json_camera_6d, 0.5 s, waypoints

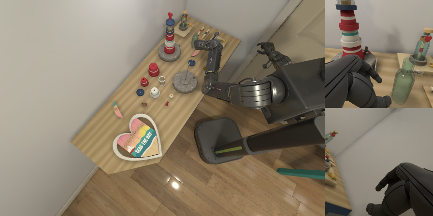R 671 -420 1019, -14 -40 91, -33 -84 -42, 16, tips 13 20 104, 13 59 105, 6 37 62, -8 34 55, -18 33 50. L 271 -487 1091, 13 -38 92, 98 18 -7, 16, tips 13 -19 104, 13 -60 105, 5 -36 62, -8 -34 56, -18 -33 50. Base. Camera 1792, -3 -35 -94
{"right": {"position": [0.671, -0.420, 1.019], "rotation": [-0.931, 0.364, 0.013, -0.335, -0.843, -0.422], "gripper": 0.016, "thumb": [0.013, 0.020, 0.104], "index": [0.013, 0.059, 0.105], "middle": [0.006, 0.037, 0.062], "ring": [-0.008, 0.034, 0.055], "little": [-0.018, 0.033, 0.050]}, "left": {"position": [0.271, -0.487, 1.091], "rotation": [0.135, -0.908, -0.397, 0.982, 0.177, -0.071], "gripper": 0.016, "thumb": [0.013, -0.019, 0.104], "index": [0.013, -0.060, 0.105], "middle": [0.005, -0.036, 0.062], "ring": [-0.008, -0.034, 0.056], "little": [-0.018, -0.033, 0.050]}, "base": [0.000, 0.000, 0.000]}

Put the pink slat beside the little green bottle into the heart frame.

{"right": {"position": [0.671, -0.420, 1.019], "rotation": [-0.931, 0.364, 0.012, -0.335, -0.842, -0.423], "gripper": 0.016, "thumb": [0.013, 0.019, 0.104], "index": [0.013, 0.059, 0.105], "middle": [0.006, 0.037, 0.063], "ring": [-0.008, 0.034, 0.055], "little": [-0.018, 0.033, 0.051]}, "left": {"position": [0.289, -0.479, 1.163], "rotation": [0.133, -0.922, -0.365, 0.978, 0.182, -0.102], "gripper": 0.016, "thumb": [0.013, -0.020, 0.104], "index": [0.013, -0.058, 0.105], "middle": [0.005, -0.036, 0.063], "ring": [-0.008, -0.034, 0.056], "little": [-0.018, -0.033, 0.050]}, "base": [0.000, 0.000, 0.000]}
